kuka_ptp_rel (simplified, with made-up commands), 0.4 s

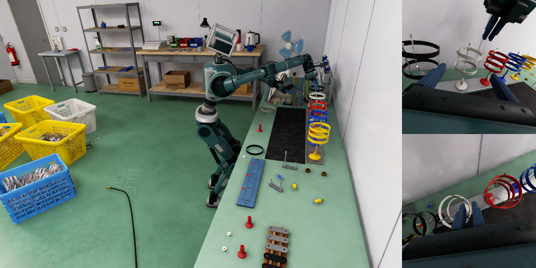R joints 110 10 -109 48 88 -80 62, 684 -150 277, 43 -23 -87, -42 -91 4, 15. L joints 68 35 -81 104 -2 -29 76, 591 -8 207, 77 -63 -13, -63 -78 2, 102. Torso joints 361. Base. Camera 81 -1915 887, -10 88 -47, 99 8 -6

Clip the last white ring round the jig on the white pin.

R: PTP_REL {A1 -0.05, A2 -0.02, A3 0.01, A4 -0.13, A5 0.02, A6 0.03, A7 -0.10}
L: PTP_REL {A1 6.63, A2 9.94, A3 -7.83, A4 12.65, A5 17.42, A6 -10.74, A7 -4.66}
L: GRIP(48.9)
